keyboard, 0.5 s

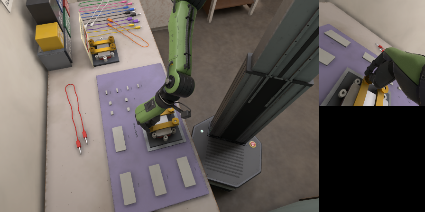R -35 644 295, 1 100 -1, -97 1 -24, 0, tips 15 48 117, 28 52 126, 4 46 124, -10 41 60. Base. Camera 728, 0 86 51, 100 -1 0

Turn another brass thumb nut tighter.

> w1 index -3 -2 -1 middle 0 1 0 B 0 0 0.1
